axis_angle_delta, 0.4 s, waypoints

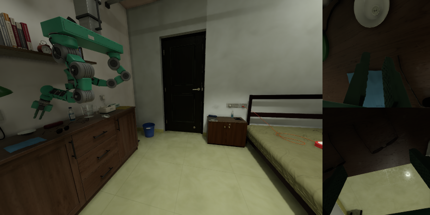R 330 1 1066, 0 0 -100, 0 -100 0, 104. L 381 300 932, 39 30 -87, -53 -70 -47, 21. Base. Camera -849 848 1169, 30 -93 -21, -95 -30 -5

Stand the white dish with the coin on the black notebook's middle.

right position: 0.0 0.0 0.0
left position: 5.4 -0.5 -8.1; rotation: 0.52 -0.34 -0.78 28.2
